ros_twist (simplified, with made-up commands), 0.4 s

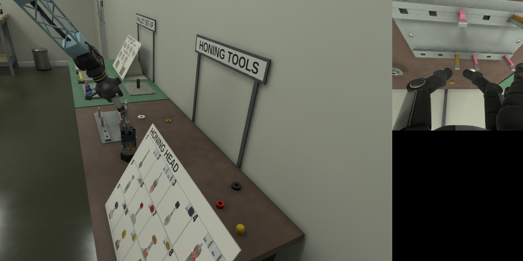R 805 -17 91, 40 -23 -89, 58 82 5, 23, tips 0 -24 176, 30 125 157, 0 22 178, -30 124 157. Camera 15 -759 580, 80 36 -48, 45 -89 9

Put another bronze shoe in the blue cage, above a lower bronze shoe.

twist: {linear: {x: 0.002, y: 0.000, z: -0.003}, angular: {x: 0.00, y: 0.00, z: 0.00}}
gripper: {position: 0.024}
thumb: {thumb_x: 0.000, thumb_y: 0.000, thumb_z: 0.000}
index: {index_x: 0.000, index_y: 0.000, index_z: 0.000}
middle: {middle_x: 0.000, middle_y: 0.000, middle_z: 0.000}
ring: {ring_x: 0.000, ring_y: 0.000, ring_z: 0.000}
